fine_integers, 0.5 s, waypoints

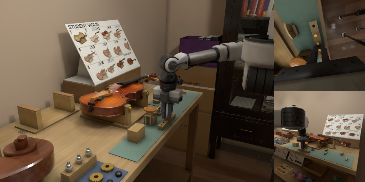R 555 -172 26, 0 0 -100, -99 14 0, 13. Base. Camera 336 758 464, 33 -88 -33, -94 -35 0
55481,-17234,2599,-20574,23735,66,1307,0,0,0

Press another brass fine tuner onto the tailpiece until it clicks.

55578,-17238,4007,-20677,23643,64,0,1,0,0
